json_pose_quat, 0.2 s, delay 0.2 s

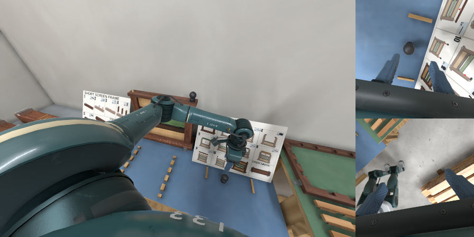R 349 -443 545, 0 0 -100, 0 -100 0, 110. L 483 93 147, 0 0 -100, 91 41 0, 56. Base. Head 42 38. Camera 94 57 648, 59 53 -61, 67 -75 0
{"right": {"position": [0.349, -0.443, 0.545], "rotation": [0.000, -1.000, 0.000, 0.000], "gripper": 0.110}, "left": {"position": [0.483, 0.093, 0.147], "rotation": [0.002, -0.544, -0.839, 0.000], "gripper": 0.056}, "base": [0.000, 0.000, 0.000], "head": [0.728, 0.660]}

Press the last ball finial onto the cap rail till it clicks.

{"left": {"position": [0.477, 0.073, 0.088], "rotation": [-0.001, -0.544, -0.839, 0.000]}, "head": [0.726, 0.660]}
